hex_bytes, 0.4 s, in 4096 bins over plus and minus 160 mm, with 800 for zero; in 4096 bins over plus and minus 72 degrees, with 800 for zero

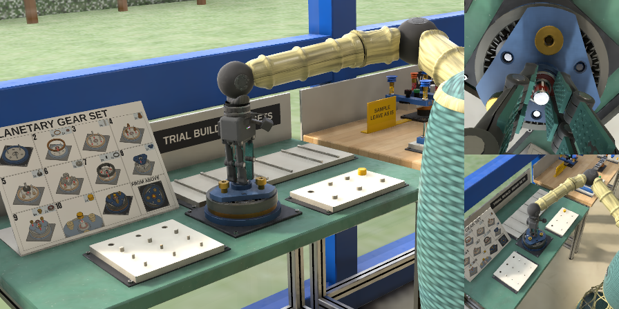R -8 506 1563, 0 100 0, -52 0 -85, 21. Camera 615, -2 28 96, 100 6 0

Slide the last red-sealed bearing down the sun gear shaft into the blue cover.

81A7D95D6800800800CF7
